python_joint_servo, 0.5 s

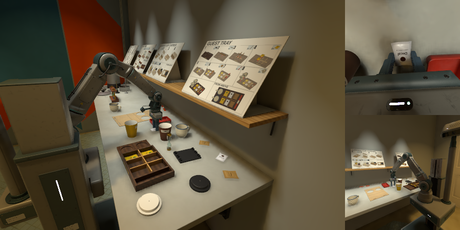R joints 73 33 -2 99 2 47 12, 202 -504 768, 1 0 -100, 100 4 1, 38. Torso joints 354. Base. Camera -744 -148 1264, 83 -42 -37, -45 -89 2
arm.servo_j([1.267, 0.582, -0.042, 1.736, 0.040, 0.824, 0.203])
arm.gripper.move(0.038)
torso.move(0.354)
base.move(0.000, 0.000, 0.000)

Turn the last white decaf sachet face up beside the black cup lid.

arm.servo_j([1.295, 0.324, -0.070, 1.846, 0.034, 0.971, 0.144])
